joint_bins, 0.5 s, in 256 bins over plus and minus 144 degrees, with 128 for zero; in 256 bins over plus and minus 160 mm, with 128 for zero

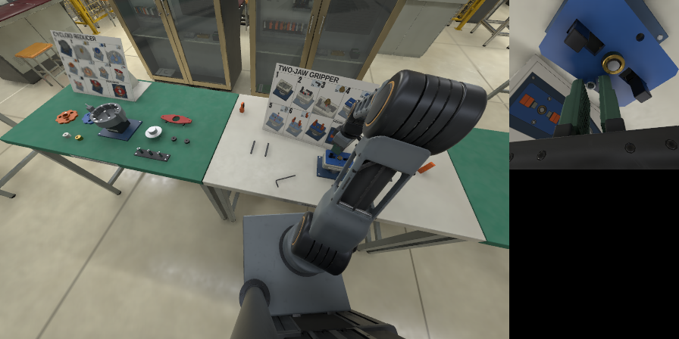R joints 30 21 113 0 45 -67, 421 -205 98, 1 -1 -100, -60 80 -1, 14. Torso joints 449. Base. Camera 8 163 661, 51 -3 -86, -5 -100 0

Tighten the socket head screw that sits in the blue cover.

128 127 130 128 128 88 0 128 128 128 128
